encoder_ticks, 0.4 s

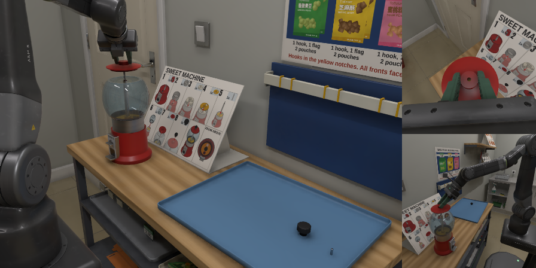R joints -41 20 85 14 32 160, 526 359 341, 44 55 -71, 78 -62 0, 31. Torso joints 455. Base. Camera -74 -699 560, 61 70 -37, 75 -66 0
1583,2276,3013,2212,2411,3872,31,455,0,0,2048

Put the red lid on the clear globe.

1582,2286,3019,2227,2391,3856,0,455,0,0,2048
